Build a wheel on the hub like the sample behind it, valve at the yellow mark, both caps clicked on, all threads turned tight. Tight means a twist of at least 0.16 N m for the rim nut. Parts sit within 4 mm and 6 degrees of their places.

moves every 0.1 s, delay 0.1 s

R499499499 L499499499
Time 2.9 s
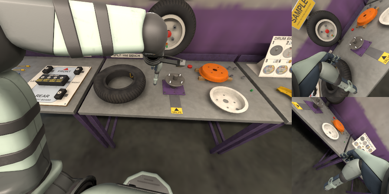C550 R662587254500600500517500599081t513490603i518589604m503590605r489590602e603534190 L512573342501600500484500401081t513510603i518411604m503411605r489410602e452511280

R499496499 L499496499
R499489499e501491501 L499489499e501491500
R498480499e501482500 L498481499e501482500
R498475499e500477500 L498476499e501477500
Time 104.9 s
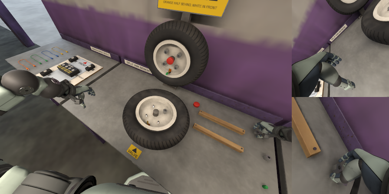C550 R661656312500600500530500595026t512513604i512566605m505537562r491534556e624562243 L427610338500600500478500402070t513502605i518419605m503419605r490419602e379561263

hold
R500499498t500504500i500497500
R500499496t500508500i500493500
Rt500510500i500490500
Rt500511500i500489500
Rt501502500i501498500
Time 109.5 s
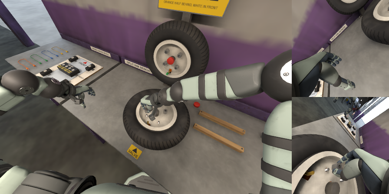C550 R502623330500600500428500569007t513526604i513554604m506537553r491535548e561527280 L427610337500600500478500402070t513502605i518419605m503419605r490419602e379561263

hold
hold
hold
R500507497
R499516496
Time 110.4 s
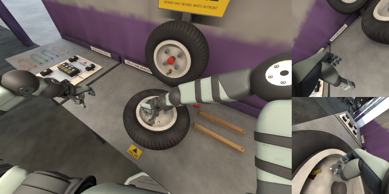C550 R502629329500600500428500569007t513526604i513554604m506537553r491535548e561531284 L427610337500600500478500402070t513502605i518419605m503419605r490419602e380561263

R501504498
hold
hold
hold
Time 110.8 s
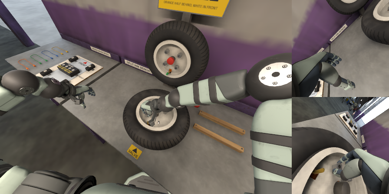C550 R502632329500600500428500569007t512526604i513554604m506537553r491535548e561533285 L427610337500600500478500402070t513502605i518419605m503419605r490419602e379561263

R501501498t501512496i502488496
R500501497t500501500i500500501
R498501495t500499500i500501500
R497501493
R495500493t500499500i500500499
R497499493t500499500
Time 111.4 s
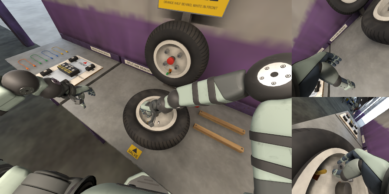C550 R501632327500600500428500569010t512524604i513556605m506537553r491535548e559532285 L427610337500600500478500402070t513502605i518419605m503419605r490419602e379561263

R510498495t500496500i500502500m500500502r500499502
R522499499m500500505r500499504
R521499514m500499506r500499505
R514500527i499496500
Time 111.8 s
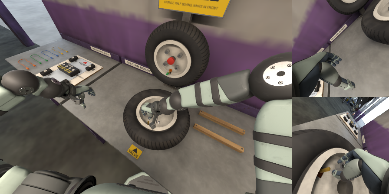C550 R504632327500600500427500569017t512521604i514564606m506537556r491534550e564532284 L427610337500600500478500402070t513502605i518419605m503419605r490419602e380561263

R495501520i499491500r500500502
R476500502t501499501i500496500m500500502r500500502
R476499481i500499500
R489499470i500501500r500500502
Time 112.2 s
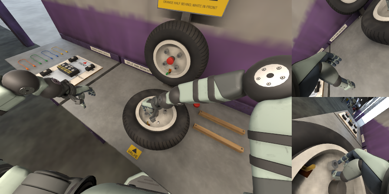C550 R500632332501600500428501570017t508517604i513557605m506536560r491534554e557533285 L427610337500600500478500402070t513502605i518419605m503419605r490419602e379561262

R508499477t507505500m499501501
R527499496
R526500517t500501500m500501501
R515501529m500500501
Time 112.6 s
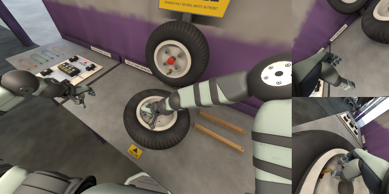C550 R503632326500600500428500569016t513520605i513560606m505536561r491534555e562532284 L427610337500600500478500402070t513502605i518419605m503419605r490419602e380561263

R495501521i499492499
R476499501
R476499480i500499500
R489499469e497495496
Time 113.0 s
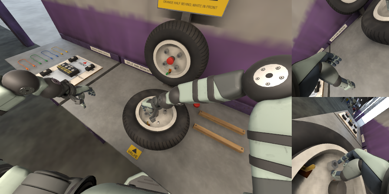C550 R500632332501600500428501570018t508517605i513558605m505536562r491534555e557533285 L427610337500600500478500402070t513502605i518419605m503419605r490419602e379561262

R509499477t507505500
R527499497t503503500
R526499518t501501500
R514501529i499498499
